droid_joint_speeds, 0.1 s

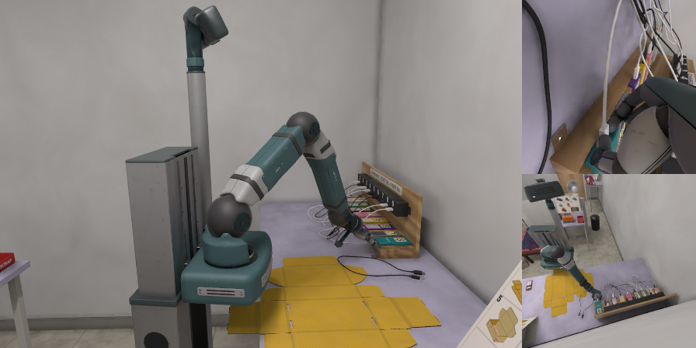R joints -49 47 108 -33 -69, 501 467 46, 80 6 -60, -13 99 -7, 2, tips 19 34 107, 18 57 109, 6 45 63. Torso joints 590. Base. Camera 264 -845 580, -14 97 -20, 99 14 -3

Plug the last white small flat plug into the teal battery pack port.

[-0.01, 0.01, 0.01, -0.02, 0.00, 0.94, 0.000, -0.022, 0.006, -0.005, 0.029, 0.001, 0.000, 0.000, 0.000, 0.000, 0.000, 0.000, 0.00]
